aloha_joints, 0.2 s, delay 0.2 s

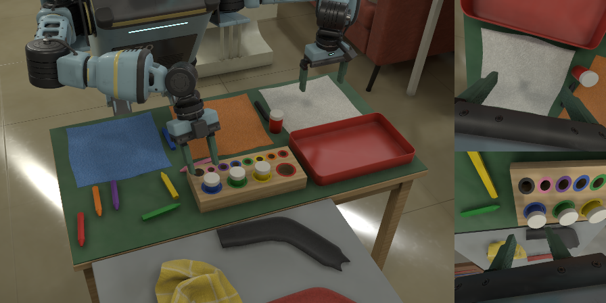R joints 136 15 -97 82 -100 73 -120, 648 -25 877, 42 8 -90, -17 99 1, 52. L joints 142 75 -95 114 99 -99 40, 448 396 884, 0 0 -100, 0 -100 0, 110. Torso joints 276. Base. Camera 1518 -305 1731, -70 27 -67, 35 94 1
[2.471, 1.312, -1.653, 1.992, 1.720, -1.719, 0.689, 1.00, 2.380, 0.268, -1.695, 1.437, -1.751, 1.279, -2.090, 0.47, 0.276, 0.000, 0.000, 0.000]

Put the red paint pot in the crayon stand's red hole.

[2.471, 1.312, -1.652, 1.993, 1.720, -1.720, 0.690, 1.00, 2.400, 0.276, -1.709, 1.442, -1.755, 1.382, -1.807, 0.44, 0.276, 0.000, 0.000, 0.000]
